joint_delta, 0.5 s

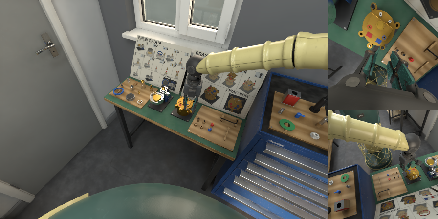R joints 110 4 58 92 111 61 63, 694 184 877, 0 0 -100, 24 -97 0, 32. Torso joints 625. Camera 121 37 1472, 59 31 -74, 46 -89 0

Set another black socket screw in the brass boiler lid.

R473531534503461534132500
